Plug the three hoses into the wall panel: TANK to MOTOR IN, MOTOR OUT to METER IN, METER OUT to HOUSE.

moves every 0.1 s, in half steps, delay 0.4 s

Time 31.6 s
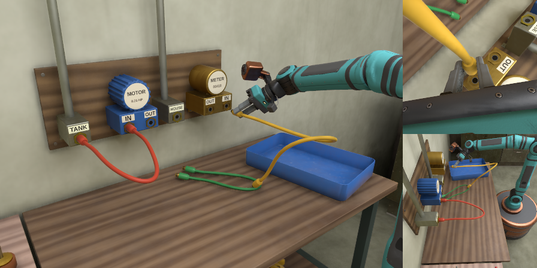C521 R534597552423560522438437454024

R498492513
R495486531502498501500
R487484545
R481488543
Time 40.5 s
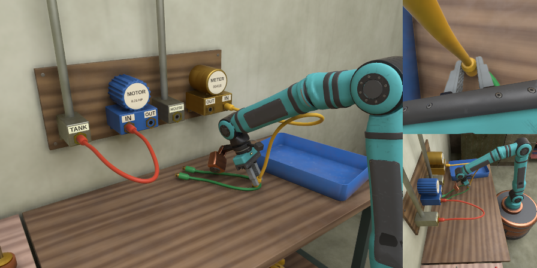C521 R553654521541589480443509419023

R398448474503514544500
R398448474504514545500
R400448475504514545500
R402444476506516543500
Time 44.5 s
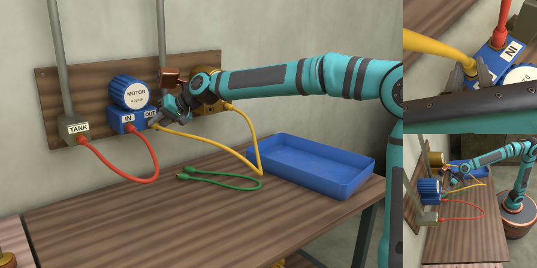C521 R459596515424561522437437455023

R491500513503504502500
R495500506502502501500
R500500500500500500500
R504498498
hold
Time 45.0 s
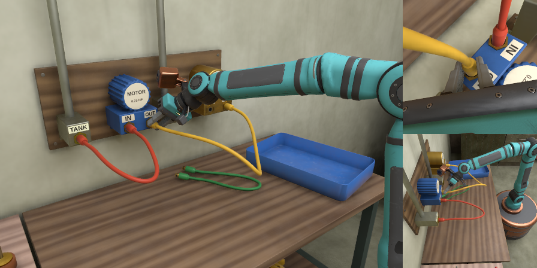C521 R459596516424561522437437455023

hold
R503498500500500500523
hold
hold
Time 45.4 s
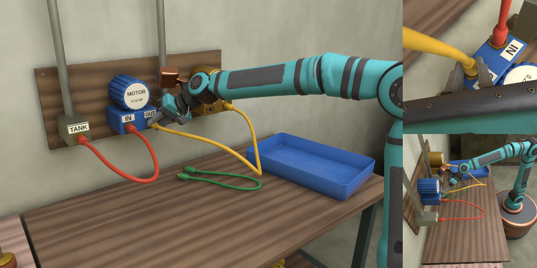C521 R459596516424561522437437455023

hold
R507496497
R524484490500498500500
R548472485501496498500
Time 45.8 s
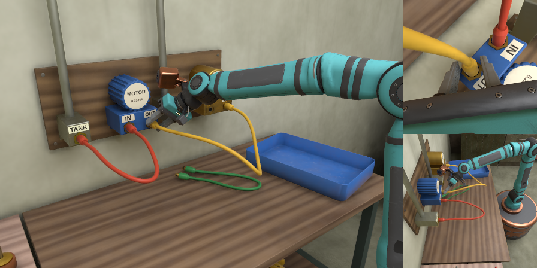C521 R459596516424561522437437455038

R571470494509488491500
R579486513514478483500
R573512533518472478500
R562530540521470478497
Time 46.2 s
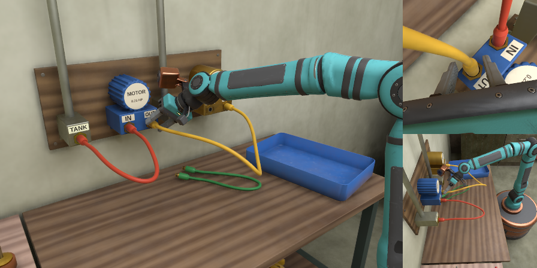C521 R459596516424561522437437455046

R552546537524470478500
R545556530525470479500
R539566521525472479500
R534572515525472479500
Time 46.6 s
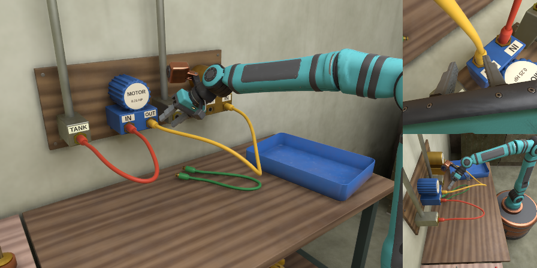C521 R472593517426565518438446443046

R529578511527474480500
R523582512527472480500
R521588515528472481500
R520592520527472483500
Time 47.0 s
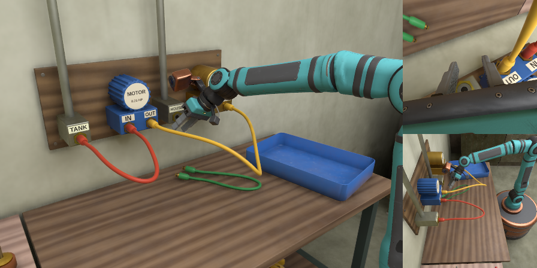C521 R481603523432572515444464425043

R523596529528470485500
R525598538527468490500
R525600548525468493500
R524594552522468496500
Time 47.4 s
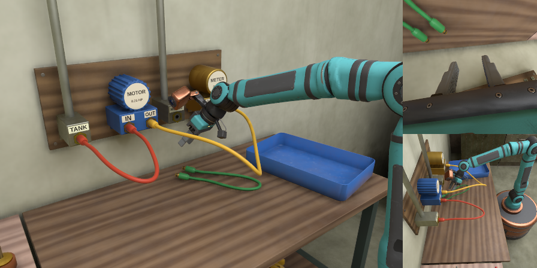C521 R485618525439578517455484412043

R513582547518472498500
R504562535516476499500
R496536519510486500500
R497514508
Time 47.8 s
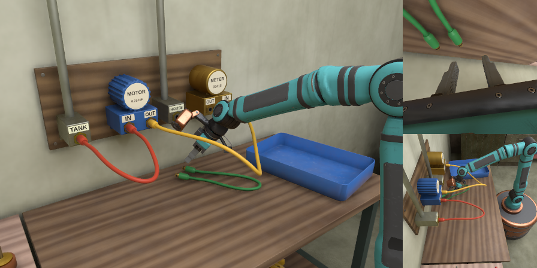C521 R489636531441579518473503404043

R500500500502498501500
hold
hold
hold
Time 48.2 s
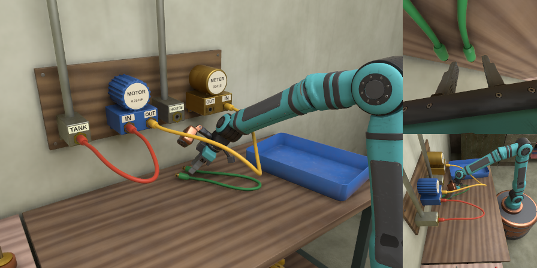C521 R490649539439578517488512401043

R495518504493502500500
R488536506488502499500
R474546509488502499500
R467538508
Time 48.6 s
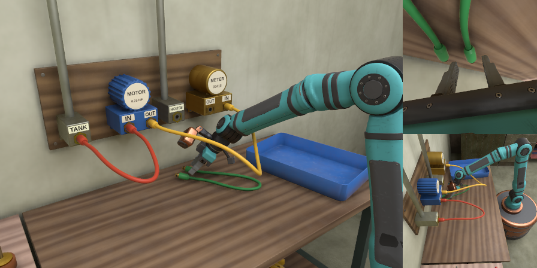C521 R490649539439577517489513401043

R465528504497500500500
R470520503
R480512500
R490504500
